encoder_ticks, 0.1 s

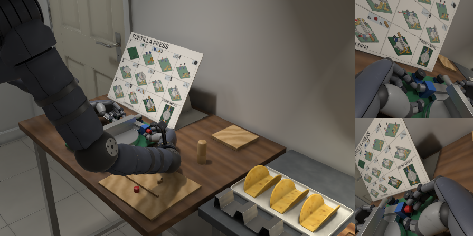R joints 15 19 -33 55 136 -43 -39, 517 -67 48, -7 98 -21, 100 7 -1, 21, tips 14 29 125, 24 65 126, 6 65 126, -10 40 66, -21 39 60. L joints 19 35 -60 67 5 25 110, 504 105 41, 7 -95 -31, -100 -7 0, 11, tips 15 -29 124, 14 -68 126, 7 -43 74, -10 -40 66, -21 -39 60. Torso joints 920. Base. Camera -185 -988 699, 59 66 -46, 75 -66 0
2222,2269,1678,2669,3594,1554,1601,21,14,29,125,24,65,126,6,65,126,-10,40,66,-21,39,60,2266,2450,1369,2812,2107,2338,3303,11,15,-29,124,14,-68,126,7,-43,74,-10,-40,66,-21,-39,60,920,0,0,2048

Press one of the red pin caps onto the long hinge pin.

2223,2269,1679,2667,3595,1551,1600,21,15,29,125,24,64,125,6,64,126,-10,40,66,-21,39,60,2280,2450,1362,2835,2103,2290,3306,10,16,-30,124,14,-65,125,7,-43,74,-10,-40,66,-21,-40,59,920,0,0,2048
